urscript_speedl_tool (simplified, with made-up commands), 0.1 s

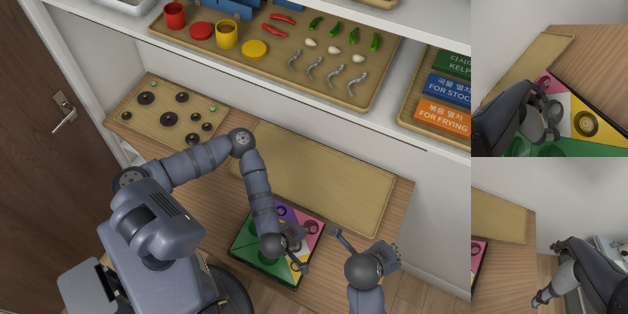R 317 966 249, 0 100 0, 84 0 55, 96, tips 15 -12 123, 21 106 124, 4 106 125, -13 107 122, -28 104 102. L 154 1180 363, 0 100 0, -71 0 -70, 19, tips 16 -23 107, 17 -71 108, 7 -43 73, -10 -40 65, -22 -40 58. Base. Camera 2043, -3 86 51, 100 3 0

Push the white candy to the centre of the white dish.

right: speedl(in_tool([0.000, 0.000, 0.000, 0.00, 0.00, 0.00]), a=5)
right: rq_move(0)
right: set_thumb([0.000, 0.000, 0.000])
right: set_index([0.000, 0.000, 0.000])
right: set_middle([0.000, 0.000, 0.000])
right: set_ring([0.000, 0.000, 0.000])
right: set_little([0.000, 0.000, 0.000])
left: speedl(in_tool([-0.003, 0.000, -0.071, 0.00, 0.00, 0.00]), a=5)
left: rq_move(203)
left: set_thumb([0.000, 0.000, 0.000])
left: set_index([0.000, 0.000, 0.000])
left: set_middle([0.000, 0.000, 0.000])
left: set_ring([0.000, 0.001, 0.010])
left: set_little([0.000, 0.000, 0.000])
set_base([0.000, 0.000, 0.00])
